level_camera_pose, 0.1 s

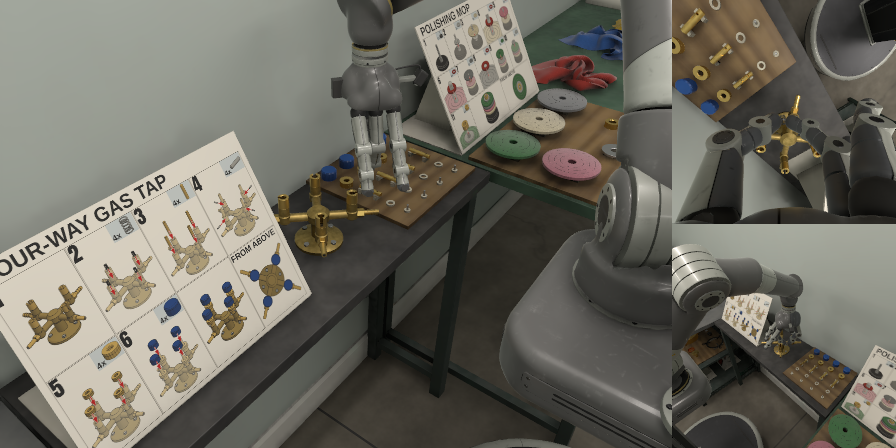R 57 571 941, 2 100 -6, 23 -6 -97, 5, tips 0 -16 175, 30 103 173, 0 12 177, -30 99 175. Base. Camera 727, 0 61 79, 100 0 0
R514643485502600494523494403005t500500500i500500500m500500500r500500500 B500500500

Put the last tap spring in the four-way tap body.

R509643479501600494523493403000t500505498i500505496m500493497
